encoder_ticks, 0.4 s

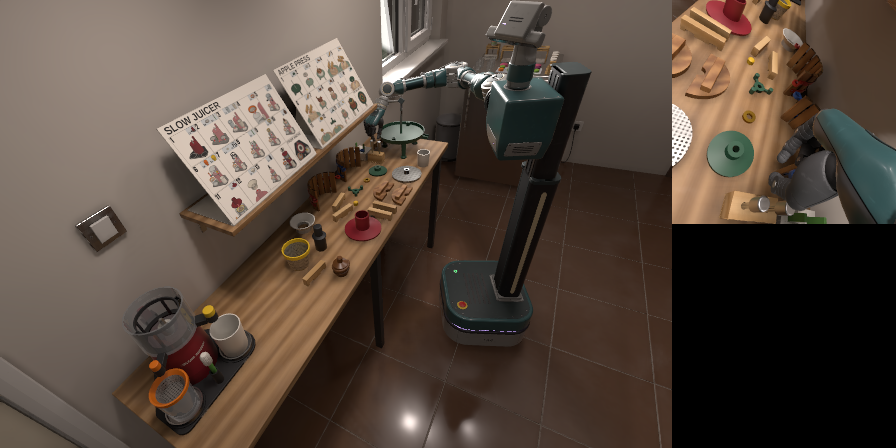R joints 70 76 -76 87 114 -58 -51, 528 -363 913, 0 2 -100, 62 78 2, 5, tips 16 32 123, 16 60 124, 6 43 74, -10 40 66, -21 39 59. Torso joints 668. Base. Camera 455 1176 1661, 16 -76 -63, -99 -12 -12
2846,2915,1187,3038,3346,1389,1472,5,16,32,123,16,60,124,6,43,74,-10,40,66,-21,39,59,668,0,0,2048

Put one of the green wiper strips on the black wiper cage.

2894,2733,1175,2632,3417,1192,1162,13,15,28,124,15,66,125,6,43,74,-10,41,66,-21,39,60,668,0,0,2048
